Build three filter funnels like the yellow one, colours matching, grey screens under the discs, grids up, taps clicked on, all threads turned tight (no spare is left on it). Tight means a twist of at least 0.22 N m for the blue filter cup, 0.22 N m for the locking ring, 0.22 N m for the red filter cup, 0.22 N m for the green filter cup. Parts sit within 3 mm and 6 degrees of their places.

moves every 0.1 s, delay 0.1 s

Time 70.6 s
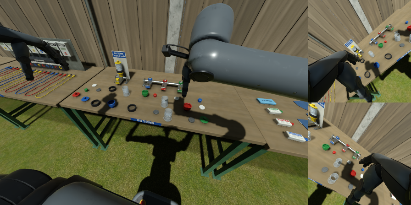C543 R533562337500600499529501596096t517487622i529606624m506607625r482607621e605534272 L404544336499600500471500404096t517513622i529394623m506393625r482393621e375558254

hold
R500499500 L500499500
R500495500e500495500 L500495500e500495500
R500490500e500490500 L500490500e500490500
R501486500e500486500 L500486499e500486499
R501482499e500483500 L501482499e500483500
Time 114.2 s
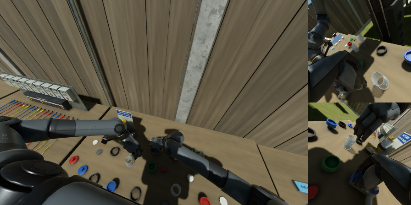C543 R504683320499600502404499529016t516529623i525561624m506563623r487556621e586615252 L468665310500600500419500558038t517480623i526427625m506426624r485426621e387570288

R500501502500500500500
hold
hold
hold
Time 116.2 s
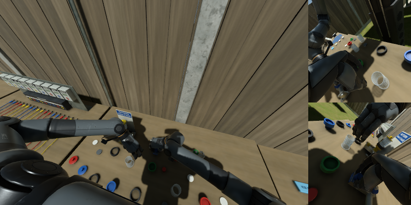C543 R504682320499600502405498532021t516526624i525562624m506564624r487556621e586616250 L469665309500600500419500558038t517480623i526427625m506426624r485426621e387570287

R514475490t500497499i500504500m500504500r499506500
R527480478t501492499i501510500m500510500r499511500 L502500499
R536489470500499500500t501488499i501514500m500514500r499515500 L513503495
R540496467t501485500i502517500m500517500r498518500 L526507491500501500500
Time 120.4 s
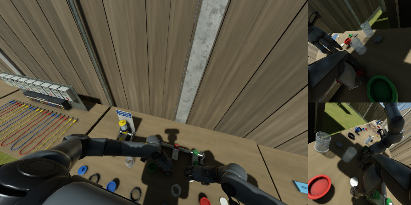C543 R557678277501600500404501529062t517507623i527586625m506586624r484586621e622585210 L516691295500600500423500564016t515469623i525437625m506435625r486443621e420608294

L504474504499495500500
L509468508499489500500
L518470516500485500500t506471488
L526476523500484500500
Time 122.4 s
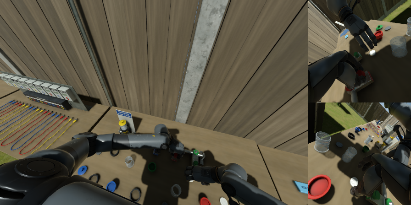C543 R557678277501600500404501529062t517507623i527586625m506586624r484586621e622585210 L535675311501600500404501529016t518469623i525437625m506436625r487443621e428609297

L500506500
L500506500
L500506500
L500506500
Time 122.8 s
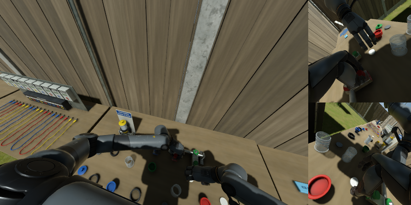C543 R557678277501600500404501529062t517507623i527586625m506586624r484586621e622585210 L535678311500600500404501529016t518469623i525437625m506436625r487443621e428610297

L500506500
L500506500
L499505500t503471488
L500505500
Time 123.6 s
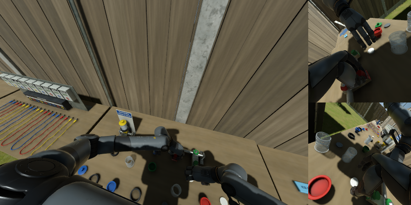C543 R557678278501600500404501529062t517507623i527586625m506586624r484586621e622585210 L535681311501600500404501529016t518470623i525438625m506437624r487443621e430611297

L499514500t503469487i499518493m500509497
L499516501
L498517501
L502501502500500500500
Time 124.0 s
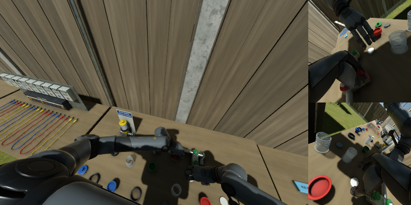C543 R557678278501600500404501529062t517507623i527586625m506586624r484586621e623585211 L536682311502600500404502529016t518471623i525439624m506438623r487443621e431611297

hold
L502503502
hold
hold
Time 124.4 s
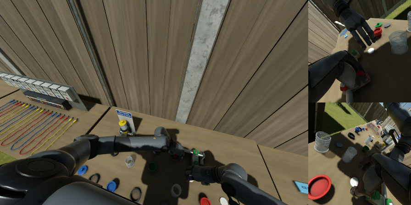C543 R557678277501600500404501529062t517507623i527586625m506586624r484586621e622585210 L536681310502600500404502529016t518471623i525439624m506438624r487443621e429611296

hold
L501501501
R501501501
hold
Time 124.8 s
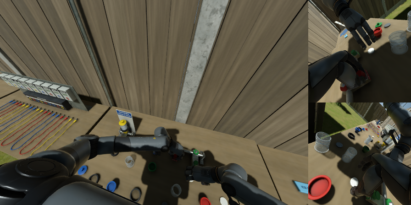C543 R557678278501600500404501529062t517507623i527586625m506586624r484586621e622585210 L536681311502600500404502529016t518471623i525439624m506438624r487443621e429611296

hold
hold
L500500500
hold
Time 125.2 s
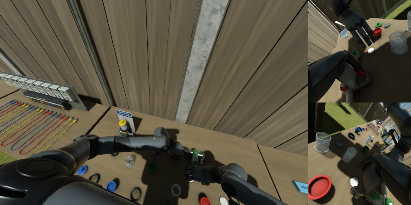C543 R557678278501600500404501529062t517507623i527586625m506586624r484586621e622585210 L535681311502600500404502529016t517471623i525439624m506437624r487443621e429611296

hold
hold
L500500500
hold
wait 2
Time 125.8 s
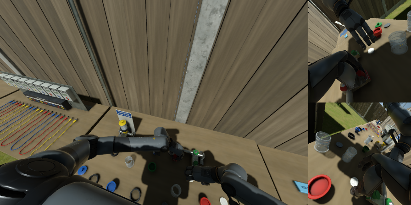C543 R557678277501600500404501529062t517507623i527586625m506586624r484586621e622585210 L535681310502600500404502529016t517470623i525439624m506437624r487443621e429611295

L501501501500501500500t503476491i499513495m500507497
L502503502500502500500t501492498i500505499m500503499
L502503502500503501500t500501500i500499500m500499500r500499500
L501501502500503501500m500498500r500498500
L500491502t499501500i500498500m500497501r500497500
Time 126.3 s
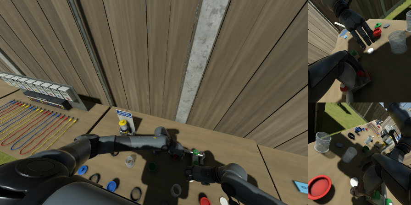C543 R557678278501600500404501529062t517507623i527586625m506586624r484586621e622585210 L536681311502600500405502531019t518473623i525438624m506437624r486443621e430610297

L497480500500501500500i500498500m500497500r500497500
L483477493500503500500t499504500i501495500m500494500r499493500
L466483485500504500500t500509500i501489500m500489500r499485500
L455491481500505500500t500514500i501484500m500485500r498481500
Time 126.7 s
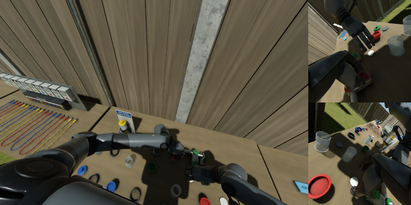C543 R557678277500600500404501529062t517507623i527586625m506586624r484586621e622585209 L532675309501600500406501534024t517474624i525435624m506433624r486438621e425608297

R497500500 L452497480500505500500t500515500i502483500m500484500r499485501
R487500504500499500500 L452501480500505501500t500511500m500490500r499488500
R476499508500497500500 L452503480499505501500
R465499511500496500500 L452503480499506501500
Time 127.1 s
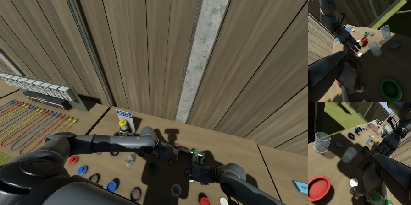C543 R555678278500600500404500529062t517507623i527586625m506586624r484586621e622586210 L513673302501600501409501541059t517490624i527416625m506415624r484418621e408601292

R457499513500496500500 L452503480500506501500r500498500
R452499514500496500500 L452503480500505501500
R452499514500496500500 L452503480499505500500
R452498514500495500500 L452503481500505500500
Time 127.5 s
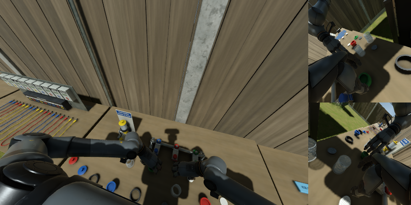C543 R537678283500600500403501523062t517507623i527586625m506586624r484586621e615599218 L492674293501600500412501548062t517493624i527414624m506414624r484414621e394589285

R452498514501495500500 L452503481500505501500
R451499514501495501500 L452503481500505501500
R451499514500496501500 L452503481500505501500
R454498514500496500500 L452503480500505501500
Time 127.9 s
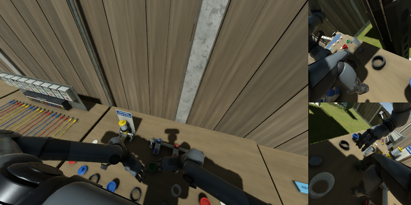C543 R517677289500600500401500516062t517507623i527586625m506586624r484586621e604610230 L472675285501600500416501555062t517493624i527414624m506414624r484414621e384574279

R457499512500496500500 L453503481500505501500
R469505508500497500500 L454503481500505501500
R483510505501498501500 L457505482499505501500
R494508502 L467508486500504501500
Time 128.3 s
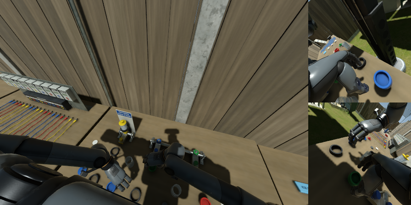C543 R499678295501600499401501511062t517507623i527586625m506586624r484586621e592616241 L452676276500600500420500560062t517493624i527414624m506414624r484414621e381560274

L479510491500503501500
R500500500500500500500 L490507496
R500500500 L497502499
hold
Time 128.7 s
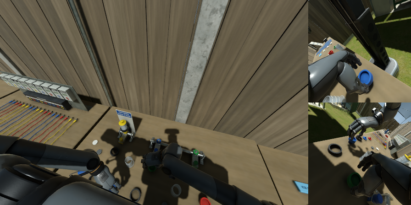C543 R497680295500600500400500510062t517507623i527586625m506586624r484586621e590617242 L441680272500600500423500564062t517493624i527414624m506414624r484414621e380557273

hold
R501507500
R501514501
R501517501
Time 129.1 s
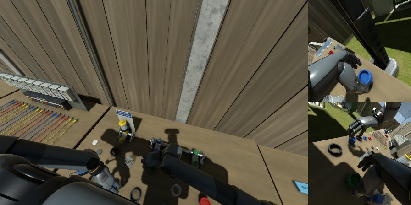C543 R497681295500600500400500510062t517507623i527586625m506586624r484586621e589617242 L441680272499600500423500564062t517493624i527414624m506414624r484414621e380557273

R500514501
R500508500
R500503500
hold
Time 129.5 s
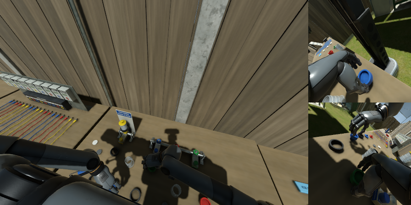C543 R498687296500600500400500510062t517507623i527586625m506586624r484586621e588618241 L441680272499600500423500564062t517493624i527414624m506414624r484414621e380557273

hold
R500500500t500504500i500497500m500497500r500498500
Rt500510500i499491500m500492500r501492500
R500501500t500513500i499488500m500488500r501488500
Rt500501500i500499500m500499500r501494500
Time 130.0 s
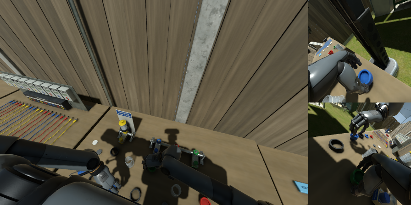C543 R498687296500600500400500510055t517511623i527582625m506583624r484584621e588618242 L441680272499600500423500564062t517493624i527414624m506414624r484414621e380557273

Rt500505500i500499500m500501500r500496500
Rt501512499i500496500m500499500
Rt501516498i499492499m500496499
hold
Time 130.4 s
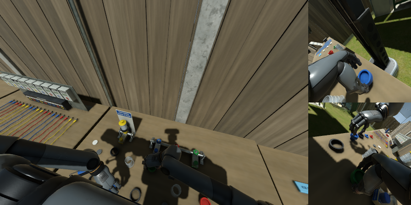C543 R498687296500600500400500510047t517516623i526579625m506580624r485576621e588618242 L441680272499600500423500564062t517493624i527414624m506414624r484414621e380557273

Rt501515498i499489498m500493499r500497500
R500498500
R500491500
R502482501i499491499
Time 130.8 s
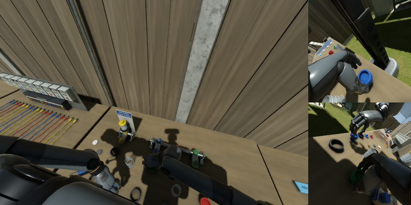C543 R498687296500600500400500510045t517517624i526578625m506579624r485573621e588618242 L441680272499600500423500564062t517493624i527414624m506414624r484414621e380557273

R513474504500501500500 L500500500
R526471507500502500500
R537472510500503501500
R543476512500504500500
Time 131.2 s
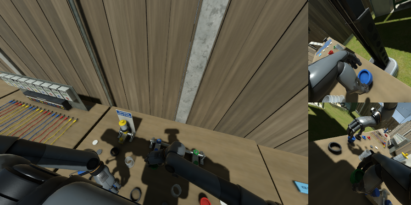C543 R503677297500600500401500511045t517517624i526578625m506579624r485573621e594615241 L441680272499600500423500564062t517493624i527414624m506414624r484414621e380557273

R546479513500504500500
R547481514499504500500
R548483514499504500500e523480490
R549486514500503500500
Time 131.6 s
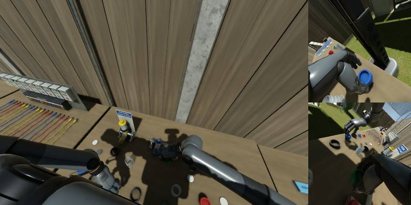C543 R522668303499600500401499517045t517517624i526578625m506579624r485573621e606606238 L441680272499600500423500564062t517493624i527414624m506414624r484414621e380557273

R550490514500503500500
R551494515500504500500
R551497514499504500500
R551500514499504500500
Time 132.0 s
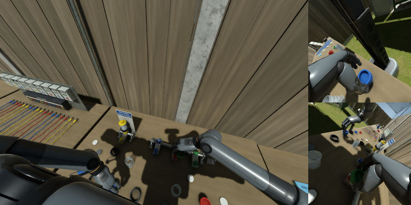C543 R543663309499600500402499522045t517517624i526578625m506579624r485573621e614597233 L441680272499600500423500564062t517493624i527414624m506414624r484414621e380557273

R549502514500504499500
R545504513500503499500
R535507510500502499500
R523510507500502500500
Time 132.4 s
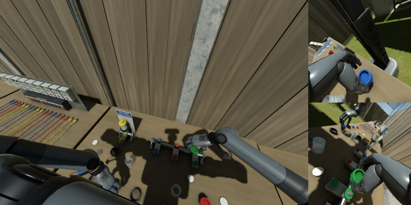C543 R564664315499600500404500527045t517517624i526578625m506579624r485573621e618592231 L441680272499600500423500564062t517493624i527414624m506414624r484414621e380557273

R511507503
hold
R500500500
hold
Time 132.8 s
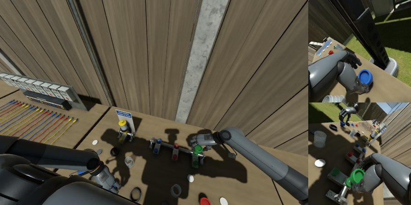C543 R571666316499600500404499529045t517517624i526578625m506579624r485573621e618593232 L441680272499600500423500564062t517493624i527414624m506414624r484414621e380557273

hold
R501502499
R501504499
R502505498
R501505499
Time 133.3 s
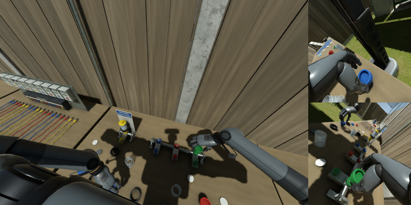C543 R571667316499600500404500529045t517517624i526578625m506579624r485573621e617593232 L441680272499600500423500564062t517493624i527414624m506414624r484414621e380557273

R501506499
R500506500
R500505500
R500504500
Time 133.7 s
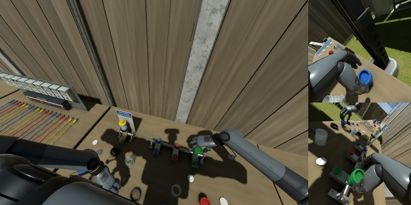C543 R571670316499600500404499529045t517517624i526578625m506579624r485573621e617594232 L441680272499600500423500564062t517493624i527414624m506414624r484414621e380557273

R500503500
R500504500
R500500500
hold
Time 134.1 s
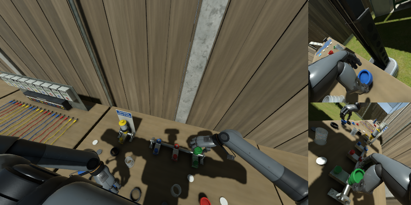C543 R571671316500600500404500529045t517517624i526578625m506579624r485573621e617594232 L441680272499600500423500564062t517493624i527414624m506414624r484414621e380557274

hold
Rt503515498
hold
hold
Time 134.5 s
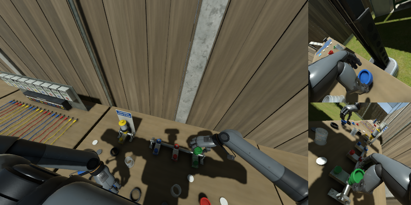C543 R571671316500600500404500529045t517517624i526578625m506579624r485573621e617594232 L441680272499600500423500564062t517493624i527414624m506414624r484414621e380557273

R501500500 L500507500
L499514500
L499516499
L498513499
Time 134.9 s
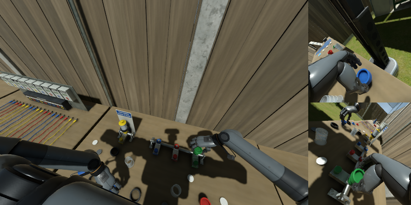C543 R571671316500600500404500529045t517517624i526578625m506579625r485573621e617594232 L441683272499600500423500564062t517493624i527414624m506414624r484414621e380560273

L499508499
hold
hold
hold
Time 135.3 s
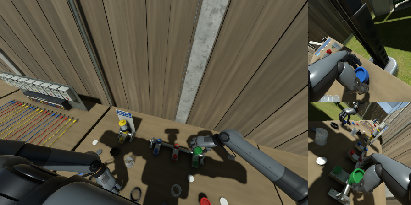C543 R571671316500600500404500529045t517517624i526578625m506580625r485573621e617594232 L441687272499600500423500564062t517493624i527414624m506414624r484414621e380563273

L500500501500500499500t500494500i499506500m500506500r501506500
Lt500489500i499512500m500511500r501511500
Lt500488500i499512500m500512500r501512500
Lt500498500i500501500m500501500r501506500
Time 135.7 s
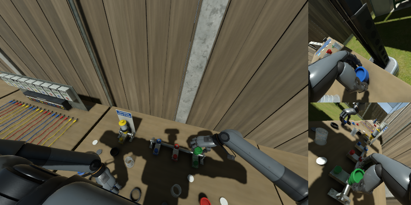C543 R571671316500600500404500529045t517517624i526578625m506580625r485573621e617594232 L441687272500600500423500564048t517486624i526422625m506421625r485422621e380563273

Lt500494499i500500499m500499499
Lt501487498i500503499m500501499
Rt501515498 Lt501486498i500506499m500503499
Lt501486498i499510499m500508499
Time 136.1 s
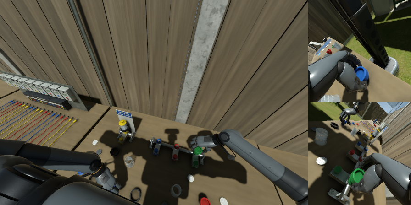C543 R571671316500600500404500529045t517517624i526578625m506580625r485573621e617594232 L441687272500600500423500564046t517483623i526422624m506420624r485426621e380563273

Lr500503500
L501499500t501486498
L502491500
L505482503
L518477509500497500500
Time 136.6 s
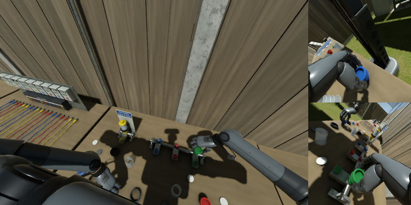C543 R571670316500600500404500529045t517517624i526578625m506580625r485573621e617594232 L441684272500600500423500564045t517484623i526423624m506421625r485428621e380562273

L531476516500495500500
L540476521500494500500
L544477524500494500500
L545479527500494499500
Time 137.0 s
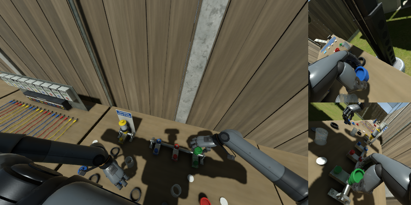C543 R571671316500600500404500529045t517517624i526578625m506580625r485573621e617594232 L454674279500600500419500558045t517484623i526423624m506421625r485428621e380559275

L543481530500493499500
L541485533500493500500
L540488536500493500500
L539491539500494499500
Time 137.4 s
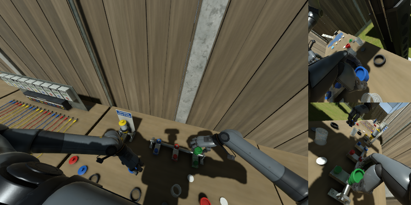C543 R571671316500600500404500529045t517517624i526578625m506580625r485573621e617594232 L472667293500600500413500550045t517484623i526423624m506421625r485428621e383567280

L537494541500494499500
L536496543500493500500
L535496543500493500500
L535497543501493499500e527519524
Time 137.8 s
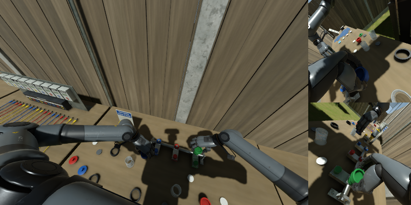C543 R571671316500600500404500529045t517517624i526578625m506580625r485573621e617594232 L488664311500600500409500541045t517484623i526423624m506421625r485428621e391580289

L535497543501494499500
L534498542501494500500
L531499540500494500500
L524504531500495499500
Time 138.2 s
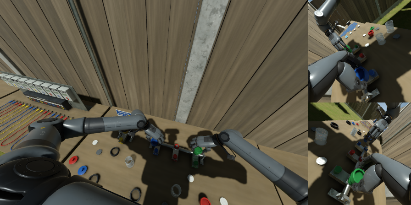C543 R571671316500600500404500529045t517517624i526578625m506580625r485573621e617594232 L503663329500600500406500533045t517484623i526423624m506421625r485428621e404587299

L517507521501496499500
R500500500 L508505510
hold
L500500500
